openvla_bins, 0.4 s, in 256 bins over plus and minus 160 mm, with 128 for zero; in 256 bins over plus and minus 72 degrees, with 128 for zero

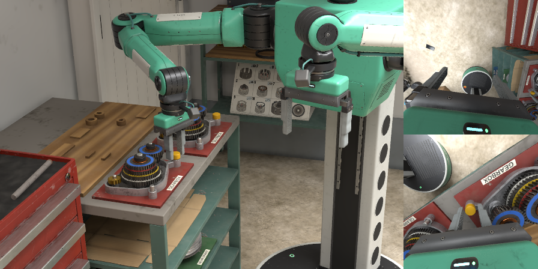R -73 50 1855, 3 92 40, -65 32 -69, 34. L 219 -2 1306, 3 91 40, -81 -21 54, 110. Base. Camera 836, -3 -92 -40

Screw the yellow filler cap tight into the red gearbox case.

128 128 128 126 59 98 79 128 128 128 128 128 128 255 128 128 128
